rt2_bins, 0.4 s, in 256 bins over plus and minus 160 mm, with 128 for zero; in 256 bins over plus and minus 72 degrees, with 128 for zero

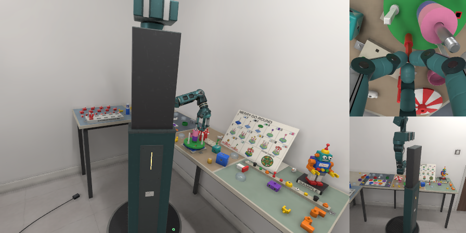R 115 -378 938, -1 0 -100, 89 46 -1, 5, tips 0 -9 152, 10 6 152, -10 6 153. Base. Camera -943 82 1391, 92 -22 -32, -20 -98 9

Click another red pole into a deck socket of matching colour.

0 128 128 128 128 128 128 225 128 124 128 130 129 129 125 131 128 128 128 128
